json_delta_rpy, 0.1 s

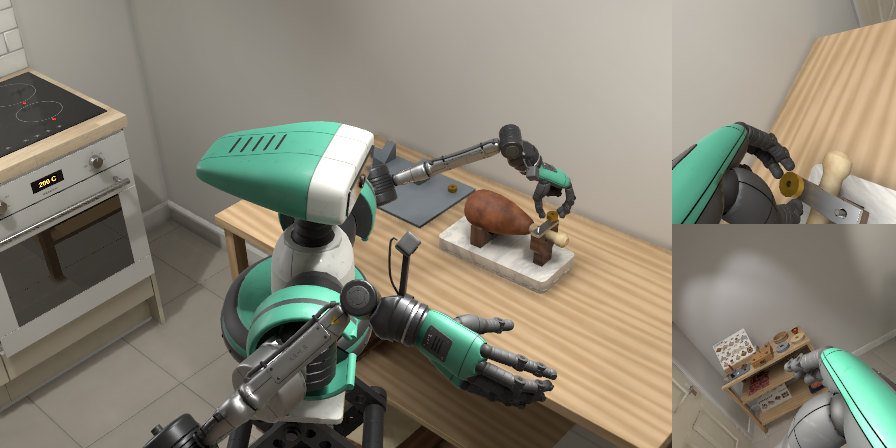R 346 -399 534, 88 28 -37, 34 -94 8, 96, tips 15 -12 123, 21 106 124, 4 106 125, -13 107 122, -28 104 102. L 520 488 160, 0 0 -100, -98 -21 0, 29, tips 14 -25 124, 24 -69 125, 6 -69 125, -9 -40 63, -22 -41 56. Base. Camera 213 -1267 1325, -10 82 -56, 100 7 -6

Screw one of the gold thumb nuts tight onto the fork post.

{"left": {"position": {"x": 0.0, "y": 0.0, "z": -0.5}, "rotation": {"roll": 0.0, "pitch": 0.0, "yaw": 10.6}, "grip": 0.32, "little": {"little_x": -0.1, "little_y": 0.1, "little_z": 1.3}}}
